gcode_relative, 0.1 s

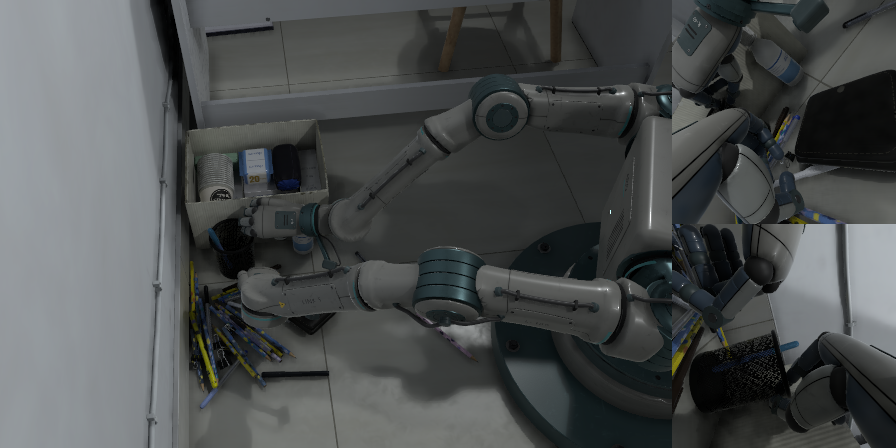R 771 12 89, 69 -30 -66, 69 55 47, 0, tips 15 40 122, 17 56 121, 6 35 81, -9 30 73, -18 32 66. L 698 140 28, 20 4 -98, -32 95 -3, 3, tips 18 -32 104, 18 -64 104, 6 -36 87, -9 -32 78, -18 -32 70. Camera 342 805 1190, 19 -60 -78, -96 -30 0

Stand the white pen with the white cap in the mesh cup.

T2 G91 G1 X0.0 Y0.0 Z0.0 A0.0 B0.0 C0.0 S2.9
